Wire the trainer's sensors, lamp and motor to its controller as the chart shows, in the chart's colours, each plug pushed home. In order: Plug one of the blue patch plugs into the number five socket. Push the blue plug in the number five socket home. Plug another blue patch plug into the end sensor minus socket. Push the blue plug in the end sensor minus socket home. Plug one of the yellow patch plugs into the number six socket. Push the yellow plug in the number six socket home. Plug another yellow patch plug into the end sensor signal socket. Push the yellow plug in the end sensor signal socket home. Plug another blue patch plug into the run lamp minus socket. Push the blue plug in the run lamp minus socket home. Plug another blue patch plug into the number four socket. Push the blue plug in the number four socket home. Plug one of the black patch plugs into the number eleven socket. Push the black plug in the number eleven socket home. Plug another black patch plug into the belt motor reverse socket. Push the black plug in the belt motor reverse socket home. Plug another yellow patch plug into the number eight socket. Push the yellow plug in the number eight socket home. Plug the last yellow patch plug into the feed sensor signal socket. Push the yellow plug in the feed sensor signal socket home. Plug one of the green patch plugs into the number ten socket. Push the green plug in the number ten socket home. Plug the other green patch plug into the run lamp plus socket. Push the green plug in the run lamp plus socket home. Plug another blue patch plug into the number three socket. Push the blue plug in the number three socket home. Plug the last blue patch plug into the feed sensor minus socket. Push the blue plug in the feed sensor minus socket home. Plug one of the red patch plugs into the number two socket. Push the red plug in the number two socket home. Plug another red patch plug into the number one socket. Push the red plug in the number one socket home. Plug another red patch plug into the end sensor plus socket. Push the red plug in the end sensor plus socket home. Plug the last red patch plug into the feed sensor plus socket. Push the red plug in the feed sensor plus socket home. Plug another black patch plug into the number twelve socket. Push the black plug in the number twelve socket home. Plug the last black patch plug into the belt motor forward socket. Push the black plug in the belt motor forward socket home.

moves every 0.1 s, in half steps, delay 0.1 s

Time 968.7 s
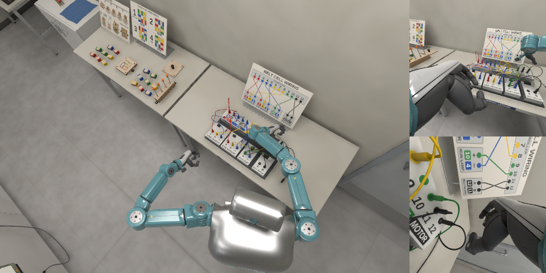C565 R579850395565565461555495583023t517522607i516575608m506543574e574805334 L453830358571571495493500400009t518470606i518436608m506457574e387784272

R498500502491492493500i502489500
R498500502491492493500i501495500
R498502500491492491500i500495500
R498502500491490491500t499493500i500497499
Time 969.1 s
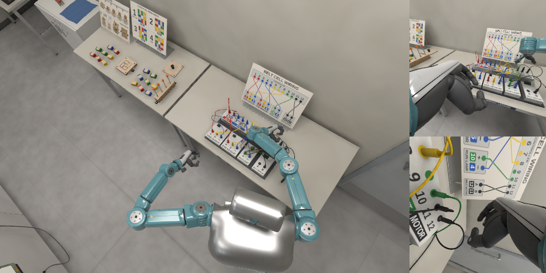C565 R578850395570560460551498586010t518530607i518566608m506543574e572806334 L453830358571571495493500400009t518470606i518436608m506457574e387784272

R500502500493490491500t499499498i501492497m500500498
R500502500493492493500t500501500i500499500m500500501
R502508498495496495500m500500501
R502514498t501501500i500500501m500500501
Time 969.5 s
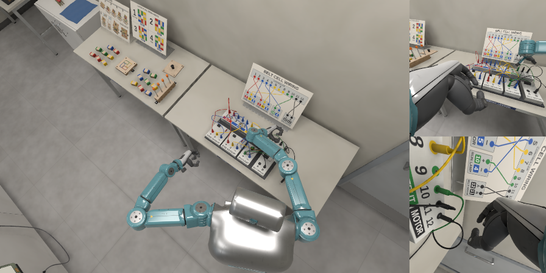C565 R579850395576553462545500589008t517529606i518562607m506543574e572807334 L453830358571571495493500400009t518470606i518436608m506457574e387784272

R506522497t501501500i500501500
R511530495t500501500i500501500
R513536493e513532495
R513540493e511536493
